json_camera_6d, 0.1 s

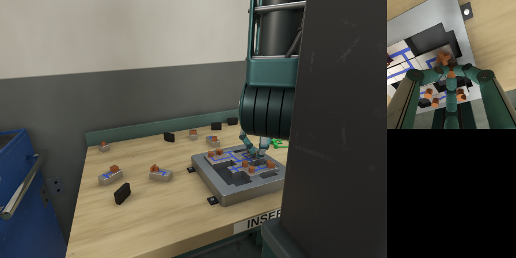R 193 68 651, 4 93 36, 86 15 -49, 10, tips 0 -13 152, 11 6 152, -11 7 152. Base. Camera 366, -5 -93 -36
{"arm": {"position": [0.193, 0.068, 0.651], "rotation": [0.515, -0.331, 0.791, 0.856, 0.151, -0.494], "gripper": 0.010, "thumb": [0.000, -0.013, 0.152], "index": [0.011, 0.006, 0.152], "middle": [-0.011, 0.007, 0.152]}, "base": [0.000, 0.000, 0.000]}

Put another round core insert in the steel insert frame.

{"arm": {"position": [0.193, 0.068, 0.651], "rotation": [0.515, -0.331, 0.791, 0.856, 0.151, -0.494], "gripper": 0.000, "thumb": [0.000, -0.007, 0.150], "index": [0.004, 0.001, 0.149], "middle": [-0.004, 0.003, 0.149]}, "base": [0.000, 0.000, 0.000]}
